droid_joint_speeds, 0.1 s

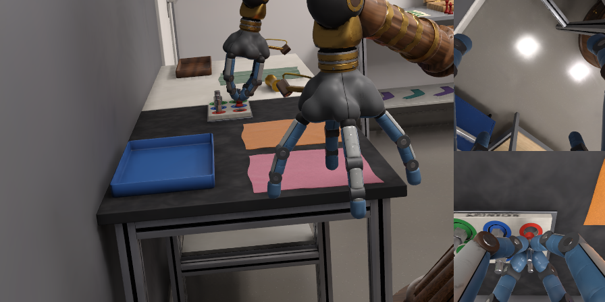R joints 76 58 -112 107 42 -71 -2, 608 -350 866, 24 0 -97, 68 71 17, 10, tips 0 -16 178, 16 0 178, 1 14 178, -14 0 178. L joints 28 7 9 108 -1 -114 53, 474 527 891, 0 0 -100, 0 -100 0, 195, tips 0 110 179, 110 0 179, 0 -110 179, -110 0 179. Torso joints 504. Base. Camera 644 1527 1255, 1 -96 -28, -100 2 -9

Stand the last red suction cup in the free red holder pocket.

[-0.01, -0.04, -0.03, -0.06, -0.04, 0.04, -0.01, 1.00, 0.000, 0.000, 0.000, 0.000, 0.000, 0.000, 0.000, 0.000, 0.000, 0.000, 0.000, 0.000, 0.00, 0.00, 0.00, 0.00, 0.00, 0.00, 0.00, 0.00, 0.000, 0.000, 0.000, 0.000, 0.000, 0.000, 0.000, 0.000, 0.000, 0.000, 0.000, 0.000, 0.000, 0.000, 0.000, 0.00]
